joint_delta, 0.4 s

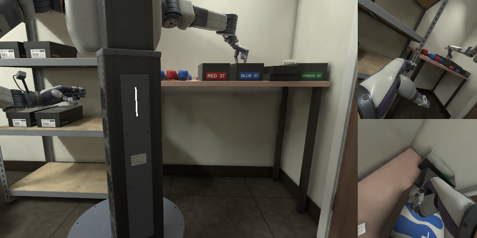R joints 66 87 -59 48 48 -88 79, 305 -878 925, 0 0 -100, -48 -88 0, 12, tips 15 26 125, 15 62 125, 7 45 63, -10 43 56, -22 42 51. L joints -37 37 -4 115 131 -57 -46, 237 123 764, -30 -93 -23, -87 36 -34, 96, tips 15 12 123, 21 -106 124, 4 -106 125, -13 -107 122, -28 -104 102. Torso joints 602. Base. Camera -727 171 854, 85 -47 -21, -49 -87 0

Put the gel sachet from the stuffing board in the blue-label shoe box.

R419490461484568580552488t500508498i501492497m500500500r500500500l500500500 B500500500
